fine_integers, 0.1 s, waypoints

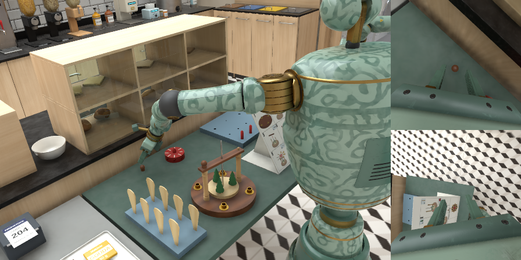R 452 -317 347, 39 -10 -92, -61 -78 -17, 46. L 501 613 72, 25 44 -86, 87 -50 0, 46. Base. Camera -751 676 853, 85 -21 -48, -27 -96 -7
45218,-31740,34676,-28591,10356,-6369,4574,50078,61339,7233,-24279,-13978,-6573,4640,0,0,0

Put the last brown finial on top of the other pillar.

45280,-31789,34663,-28563,10430,-6314,4574,50179,61284,5917,-24301,-13969,-6616,4640,-10,36,-12
